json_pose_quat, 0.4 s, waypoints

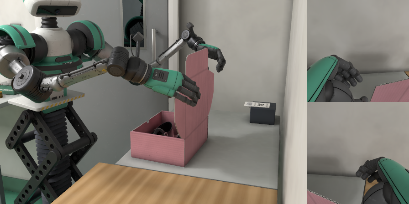R 715 -154 281, 3 72 -69, 99 7 12, 68, tips 15 7 124, 21 90 126, 4 91 125, -12 91 122, -28 96 107. L 621 329 280, 29 -65 -70, -95 -31 -11, 28, tips 15 -25 124, 21 -68 125, 4 -68 125, -13 -70 122, -28 -71 109. Base. Camera 1148 -1033 531, -50 82 -27, 86 51 -1
{"right": {"position": [0.715, -0.154, 0.281], "rotation": [0.245, -0.610, -0.689, -0.305], "gripper": 0.068, "thumb": [0.015, 0.007, 0.124], "index": [0.021, 0.090, 0.126], "middle": [0.004, 0.091, 0.125], "ring": [-0.012, 0.091, 0.122], "little": [-0.028, 0.096, 0.107]}, "left": {"position": [0.621, 0.329, 0.280], "rotation": [0.185, 0.732, -0.559, 0.342], "gripper": 0.028, "thumb": [0.015, -0.025, 0.124], "index": [0.021, -0.068, 0.125], "middle": [0.004, -0.068, 0.125], "ring": [-0.013, -0.070, 0.122], "little": [-0.028, -0.071, 0.109]}, "base": [0.000, 0.000, 0.000]}

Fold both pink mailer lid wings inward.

{"right": {"gripper": 0.035, "thumb": [0.015, 0.024, 0.124], "index": [0.021, 0.071, 0.126], "middle": [0.004, 0.071, 0.125], "ring": [-0.012, 0.071, 0.122], "little": [-0.027, 0.076, 0.109]}, "left": {"ring": [-0.013, -0.069, 0.122]}}
